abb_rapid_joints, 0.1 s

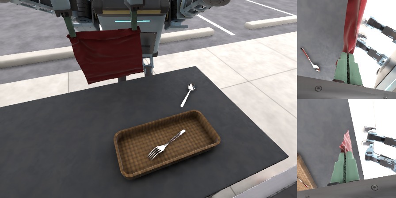R joints 161 53 -94 120 -55 102 146, 371 -230 313, -1 -1 -100, -97 -25 1, 2. L joints 148 14 -74 112 123 -99 29, 311 4 311, 1 0 -100, -97 -24 0, 2. Torso joints 348. Base. Camera 969 -2 552, -69 8 -72, 9 100 2
T_ROB_R: MoveAbsJ [161.2,52.8,-94.1,120.0,-54.6,102.3,145.8], vmax, fine, tool0;
T_ROB_R: g_MoveTo 2.0;
T_ROB_L: MoveAbsJ [148.1,13.6,-74.1,112.4,122.7,-98.7,29.0], vmax, fine, tool0;
T_ROB_L: g_MoveTo 1.8;
Set_torso [348.1];
Set_base [0.0,0.0,0.0];

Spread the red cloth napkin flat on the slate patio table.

T_ROB_R: MoveAbsJ [158.9,54.5,-91.8,123.0,-55.1,102.4,147.7], vmax, fine, tool0;
T_ROB_R: g_MoveTo 0.0;
T_ROB_L: MoveAbsJ [147.8,12.9,-74.5,114.5,122.4,-97.1,31.1], vmax, fine, tool0;
T_ROB_L: g_MoveTo 0.0;
Set_torso [348.9];
